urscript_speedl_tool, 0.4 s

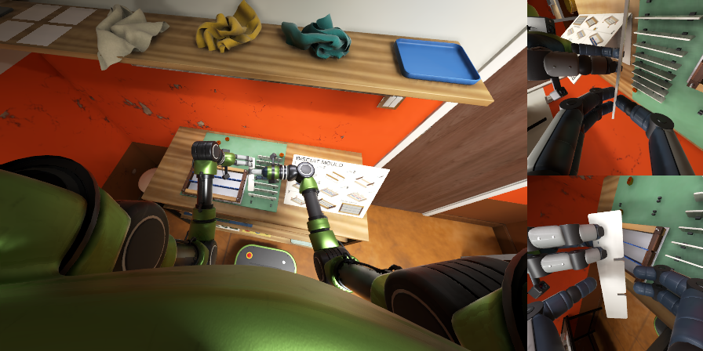R -53 713 376, -78 58 24, 62 74 26, 45, tips 0 -32 130, 12 31 130, -12 30 130. L -67 683 417, 78 59 20, -62 73 29, 0, tips 0 8 144, 12 -6 146, -12 -7 146. Base. Camera 1754, 0 89 46, 100 0 0

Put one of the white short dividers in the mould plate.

speedl(in_tool([0.000, 0.000, -0.064, 0.00, 0.00, 0.00]), a=5) # right
rq_move(164) # right
set_thumb([0.000, 0.000, 0.000]) # right
set_index([0.000, 0.000, 0.000]) # right
set_middle([0.000, 0.000, 0.000]) # right
speedl(in_tool([0.000, 0.000, 0.000, 0.00, 0.00, 0.00]), a=5) # left
rq_move(255) # left
set_thumb([0.000, 0.000, 0.000]) # left
set_index([0.000, 0.000, 0.000]) # left
set_middle([0.000, 0.000, 0.000]) # left
set_base([0.000, 0.000, 0.000])
